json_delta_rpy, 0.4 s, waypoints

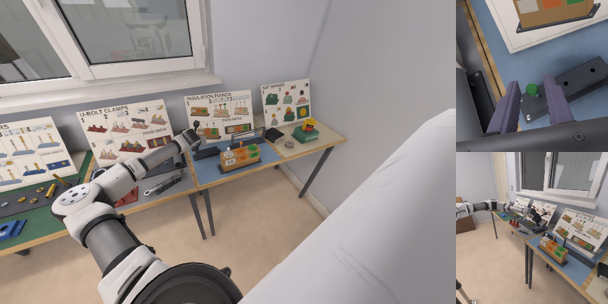R 864 -261 103, 62 -32 -71, -46 -89 0, 28. Base. Camera 239 -46 640, 61 -41 -68, -55 -83 0

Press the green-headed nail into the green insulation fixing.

{"arm": {"position": {"x": -0.2, "y": 0.1, "z": 0.0}, "grip": 0.00}}
